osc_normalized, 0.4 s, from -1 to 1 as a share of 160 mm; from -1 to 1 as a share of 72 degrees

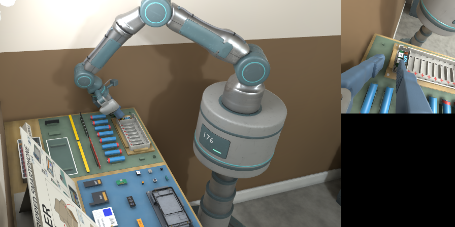R 339 -369 41, -56 22 -80, 37 93 0, 34. Base. Camera 1198 658 958, -63 -55 -55, -71 69 13

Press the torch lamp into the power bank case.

[-0.012, 0.003, -0.022, 0.001, 0.002, 0.000, 0.25, 0.000, 0.000, 0.000]
